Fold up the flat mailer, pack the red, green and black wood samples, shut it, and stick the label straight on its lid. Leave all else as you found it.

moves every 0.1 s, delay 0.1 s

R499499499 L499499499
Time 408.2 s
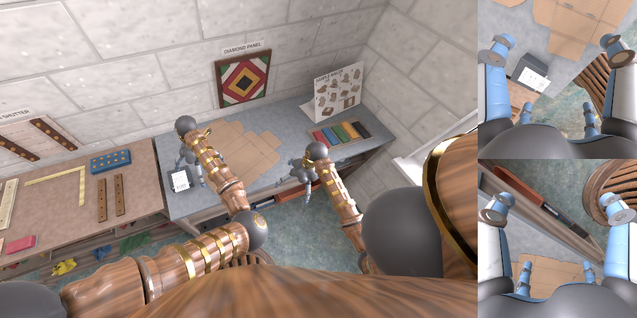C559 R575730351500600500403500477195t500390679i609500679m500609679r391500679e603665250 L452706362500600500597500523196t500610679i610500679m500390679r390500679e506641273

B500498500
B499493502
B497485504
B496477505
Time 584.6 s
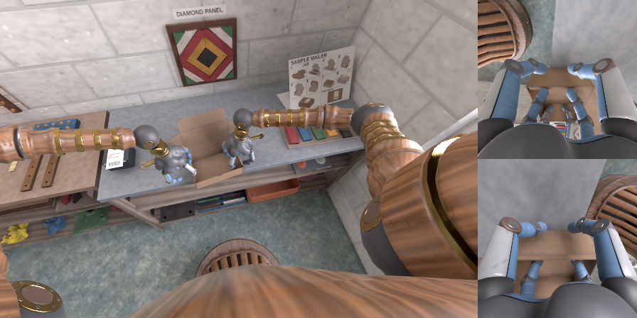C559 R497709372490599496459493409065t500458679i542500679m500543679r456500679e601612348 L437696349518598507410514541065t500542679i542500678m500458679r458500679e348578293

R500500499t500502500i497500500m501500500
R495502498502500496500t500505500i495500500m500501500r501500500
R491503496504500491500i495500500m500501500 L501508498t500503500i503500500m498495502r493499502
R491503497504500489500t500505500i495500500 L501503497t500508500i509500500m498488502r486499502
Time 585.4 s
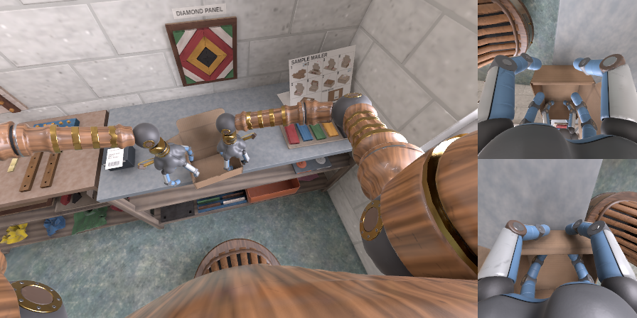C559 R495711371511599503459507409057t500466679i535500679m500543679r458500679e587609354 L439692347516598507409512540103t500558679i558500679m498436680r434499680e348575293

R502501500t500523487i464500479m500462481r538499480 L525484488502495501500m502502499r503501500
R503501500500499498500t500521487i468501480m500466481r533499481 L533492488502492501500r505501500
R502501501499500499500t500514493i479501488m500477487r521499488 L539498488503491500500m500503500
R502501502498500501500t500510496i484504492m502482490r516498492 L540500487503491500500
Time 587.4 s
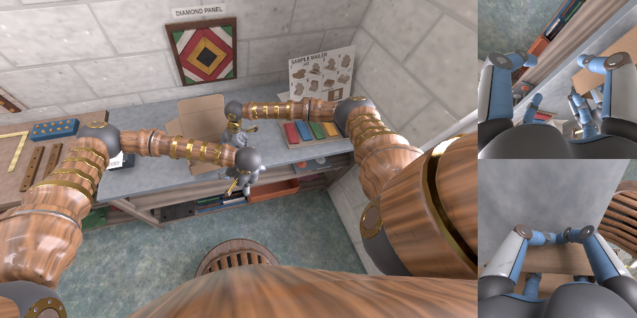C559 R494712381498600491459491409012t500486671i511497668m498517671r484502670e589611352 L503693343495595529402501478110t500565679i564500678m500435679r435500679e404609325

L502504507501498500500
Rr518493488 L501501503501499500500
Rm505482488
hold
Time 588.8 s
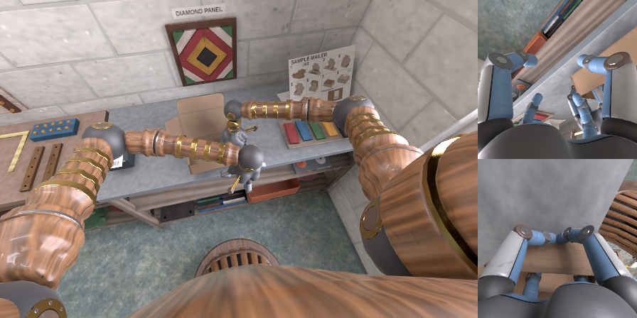C559 R493712381498600491459491409012t500486671i511497668m498517671r484502670e588611353 L504694346494595531403501475110t500565679i564500678m500435679r435500679e407610326

R499502498498499498500m507482487
R498505498497499496500 L498500500
R498507498496500495500i483510489 L497500502501500501500
R499507498495500494500r517491488 L495501504502501501500
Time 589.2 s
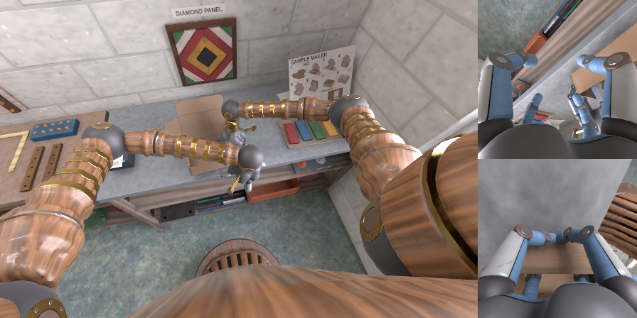C559 R493713381503599488459490409012t500486670i511497668m498518671r484502669e585611354 L504695346493595531403501475110t500565679i564500678m500435679r435500679e406610326

R500508498495499494500i483509488m508481486r517490489 L494502507503502502500
R500507498494499495500 L492503508503502502500
R500504498494500497500r516488490 L493502507503501502500
R500502498496500498500 L495501505503501501500
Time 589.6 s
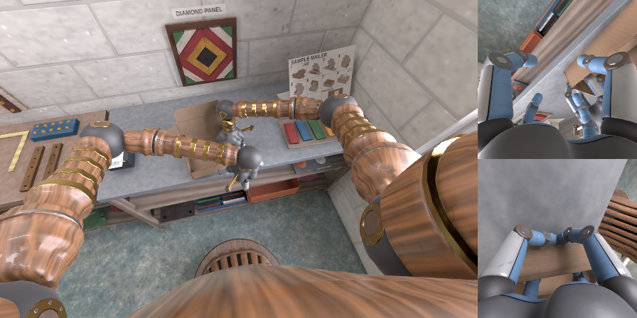C559 R493716381510598481459487410011t500486670i511497669m498517671r485503668e577611356 L501696350491593535403499478110t500565679i564500678m500435679r435500679e406609326

Ri482510487m509481486r515488491
hold
hold
R500502498 L499505502500499500500
Rt500508495i482511486m510481485r515487491 L497511505500498500500
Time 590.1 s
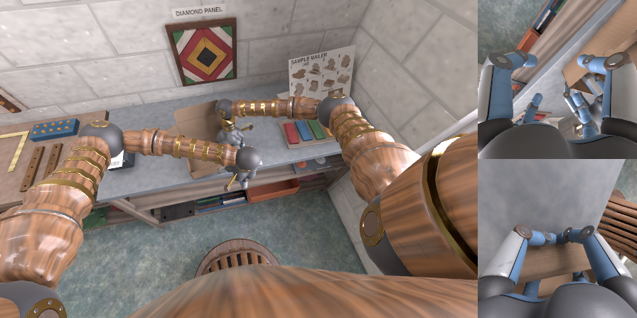C559 R493716381511597480459486410011t500486670i511497669m497517671r485503668e576611356 L501696351491593537402499478110t500565679i564500678m500435679r435500679e405609326

L497511504e502502499
L498508502
Ri481511486m511481486r514486492 L500507501500500500500
L499509499
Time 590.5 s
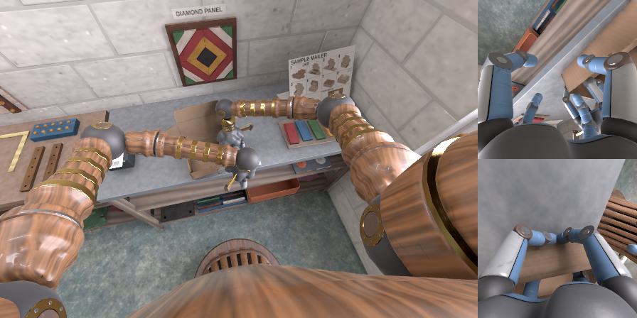C559 R493716381511597480459486410011t500486670i511497669m498517671r485503668e576611356 L500700353490593536403499477110t500565679i564500678m500435679r434500679e406610326

L499511499
Ri481512485m512482485 L499513499r502498501
L499514499r504498502
Ri480512485r513485492 L498514499
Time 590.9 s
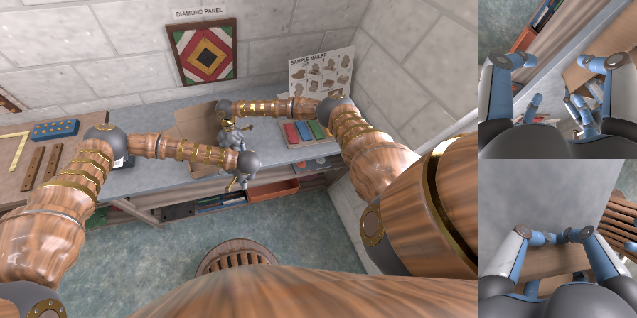C559 R493716382511597480459486410011t500486670i511497669m498517671r485503668e575612357 L500702354490591540403499476110t500565679i564500678m500435679r432502677e407612326

L498513500r507497503
Lr509497503
Lr510496503
Rt499508495i480513484m513482485 Lr512496503
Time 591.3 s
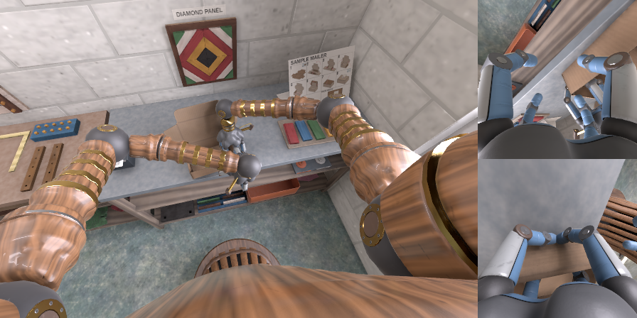C559 R493716382511597480458486410011t500486670i511497669m498517671r485503668e575612357 L500703354489590542403500476110t500565679i564500678m500435679r429502677e408613326

Rt499505497i484514488m513484487r510484494 Lr513496503
Rt499501500i490514492m514490492r503483498 Lr513496503
Rt499498502i493515495m515494495r499484501 Lr514495503
Rt499496502i496514497m513498496r497486502 Lr515495502
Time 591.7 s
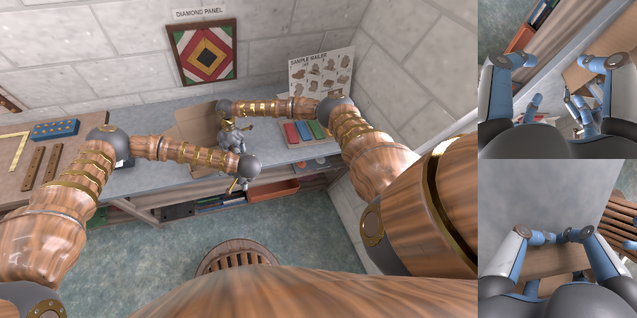C559 R493716382511597480459486410012t500485671i512497669m498517671r484502668e575612357 L500703354489590543403500476110t500565679i564500678m500435679r431501679e408613327

R500503498t499496503i498513499m512500499r496488503 Lr515495502
Rt499495503i499512500m510501499r495489503 Lr518497501
R501504499499500500500t500494504i500511500m508501500r494490504 Lr520499500
R501504499i500511500m507501500 Lr522500499
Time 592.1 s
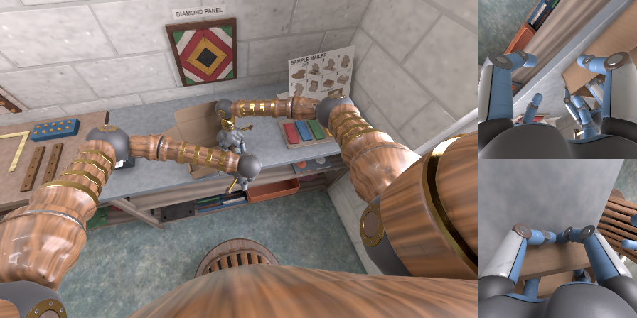C559 R493716382511597479459485410017t500484671i513497670m501520671r483501670e575612357 L500703354489590543403500476110t500565679i564500678m500435679r428498680e408612326

Rt500493504i500510500m506500500r493491504 Lr523500499
Rm505500500 Lr525500498
Rt500495503i499504499m503500500r494496503 Lr526501498
R500503499t500499501i500502500m501500500r498498501 Lr527501497
R500501499t500499500i500500499m500501500r499500500 L498510498r527501497
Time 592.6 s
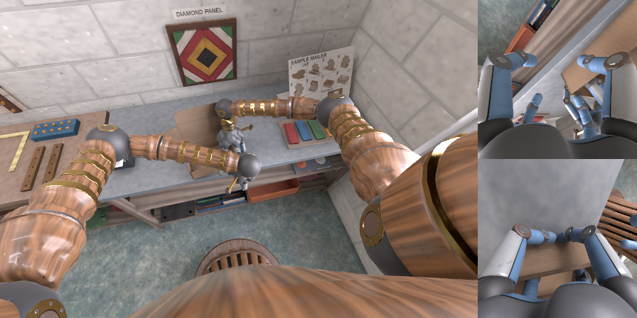C559 R493716382511597479459485410019t500483671i514499671m502522672r483501670e575612357 L500703354489590543403499477110t500565679i564500678m500435679r429498680e408612326

R500497499500500500500i501500500 L498505497r528501497
R500494500501500501500t500497500i502500500m501502500r498499500 L498499496r529501496
R500492501503500503500t500497500i503501500m501503500r498499500 L500490493
R499492501504501505500t500491502i509501502m500508501r492499502 L501484488r525502495e496492502
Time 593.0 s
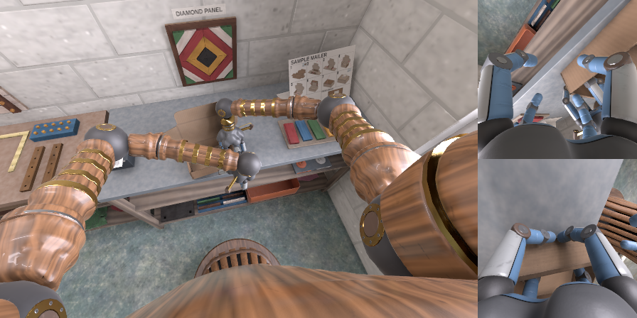C559 R493715381510597479459485410022t500482671i516498671m502523672r481502670e576611356 L500702354489591541403499477110t500565679i564500678m500435679r434498680e407611326

R499492501506501507500t500483505i519501505m499516504r480499506 L500480483r507501499
R498492502507501508500t500483505i520501506m499516505r480499507e519498496 L496478479r485500503
R498493503507501508500t500488504i515501505m499511504r487499505 L490480479r480500503
R498493504507501508500t500493503i509501503m499504503r494500503 L484483481r483500502
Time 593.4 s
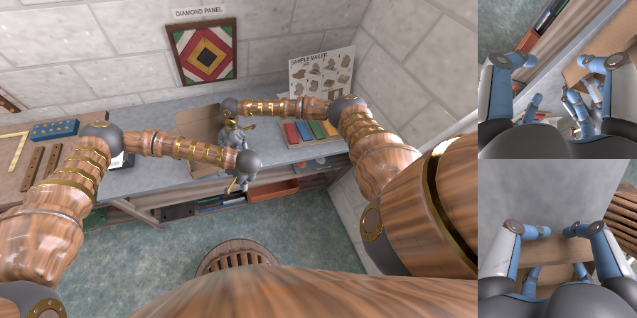C559 R493712382502599486459488410046t500468675i529499674m501534675r468501674e585610354 L500695348490592537403499477110t500565679i564500678m500435679r456500676e405609326

R498495502505501506500m499501502 L483486485
R498496501504501504500i503500501r498500501 L485489488r496500500
Ri502500501m500501500 L491494494
Rt500499500
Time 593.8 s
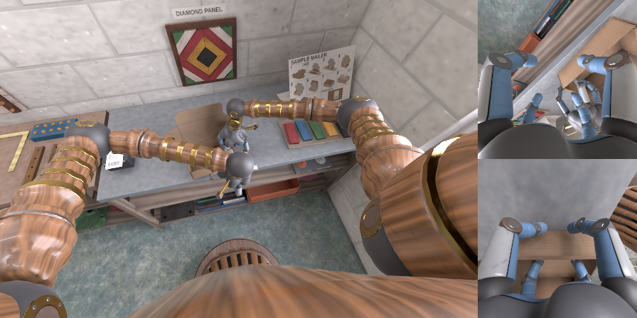C559 R491709384491600496459493409063t500459679i541500678m500542679r459500678e592611352 L493687340491593536403499477110t500565679i564500678m500435679r436500679e398607324

L499500499
hold
hold
hold
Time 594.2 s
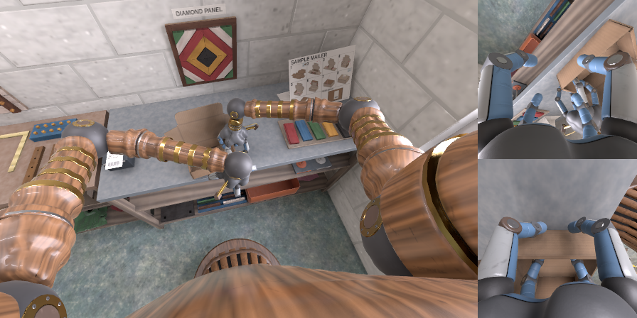C559 R491709385491600496458493409065t500458679i542500679m500542679r458500678e592611351 L493687340490593536403499477110t500565679i564500678m500435679r435500679e397606324

R500493498 L490499503498503500500t500495500i495500500m500505500r505500500
R501484498 L479499509496508499500e472482494
R501474498500501500500 L467499515493512499500t500495500m500505500r505500500
R501468498t500497500i504500500m500503500r496500500 L459498518491515499500t500493498i491500498m500510498r510500498
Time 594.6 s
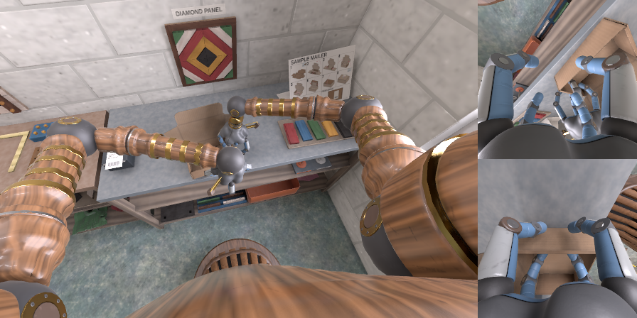C559 R492704384491600496458493409065t500458679i542500679m500543679r458500678e593609352 L487687343493594533401498485102t500560679i561500679m500439679r439500679e392603323

R506467500500499501500t500491500i509500500m500509500r491500500 L455498520490517499500t500499500i499500500m500502500r501500500
R513472502500497502500t500486500i514500500m500514500r486500500e515485500 L453498520489517500500r499500500
R523481508500495504500t500486500i514500500m500514500r486500500e522488495 L454498521489517501500
R531491513500494505500 L455498522490517502500
